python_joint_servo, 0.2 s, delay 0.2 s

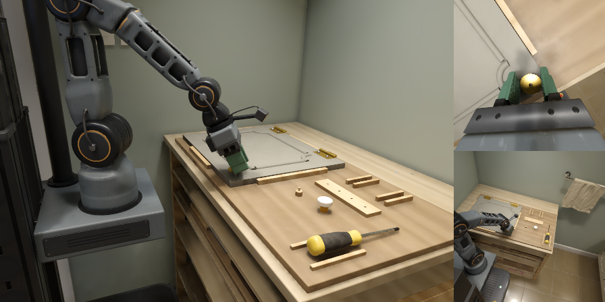R joints 25 -11 143 0 22 0, 363 -139 64, 40 -18 -90, -42 -91 0, 39. Torso joints 351. Base. Camera 50 -822 362, 36 87 -33, 93 -37 1
arm.servo_j([0.432, -0.198, 2.497, 0.007, 0.382, -0.006])
arm.gripper.move(0.039)
torso.move(0.351)
base.move(0.000, 0.000, 0.000)

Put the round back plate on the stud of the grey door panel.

arm.servo_j([0.432, -0.171, 2.520, 0.009, 0.332, -0.008])
arm.gripper.move(0.029)
